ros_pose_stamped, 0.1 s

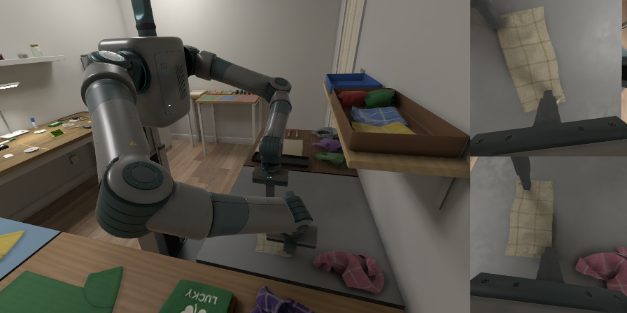R 590 -253 777, 0 41 -91, 100 0 0, 0. L 499 -65 782, 0 0 -100, -100 0 0, 0. Camera 591 -769 1377, -27 85 -46, 96 28 -5
right_pose: {position: {x: 0.5899, y: -0.2529, z: 0.7773}, orientation: {x: -0.692, y: -0.692, z: -0.147, w: 0.146}}
right_gripper: {position: 0.0000}
left_pose: {position: {x: 0.4990, y: -0.0649, z: 0.7824}, orientation: {x: 0.707, y: -0.707, z: 0.002, w: 0.001}}
left_gripper: {position: 0.0000}

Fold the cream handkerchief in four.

right_pose: {position: {x: 0.5886, y: -0.2530, z: 0.7722}, orientation: {x: -0.692, y: -0.692, z: -0.145, w: 0.146}}
right_gripper: {position: 0.0002}
left_pose: {position: {x: 0.4827, y: -0.0521, z: 0.7785}, orientation: {x: 0.706, y: -0.708, z: 0.001, w: -0.001}}
